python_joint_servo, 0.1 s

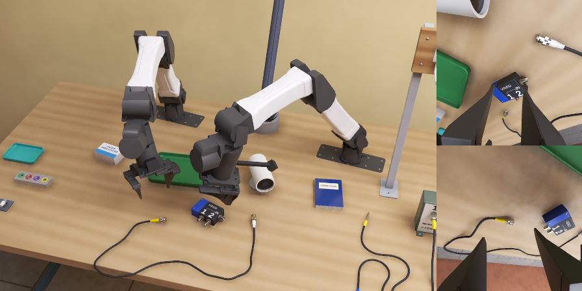R joints 18 31 73 58 77 -28, 479 -143 84, 21 31 -93, -75 66 5, 75. L joints 32 39 62 70 75 -28, 416 45 75, -2 -30 -95, 88 45 -16, 45. Camera 1317 432 1042, -71 -32 -63, -39 92 -3
right.servo_j([0.319, 0.545, 1.274, 1.013, 1.343, -0.492])
right.gripper.move(0.075)
left.servo_j([0.565, 0.679, 1.085, 1.224, 1.306, -0.490])
left.gripper.move(0.045)

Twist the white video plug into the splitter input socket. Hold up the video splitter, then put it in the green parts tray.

right.servo_j([0.341, 0.538, 1.284, 1.013, 1.330, -0.523])
left.servo_j([0.558, 0.647, 1.125, 1.219, 1.349, -0.355])
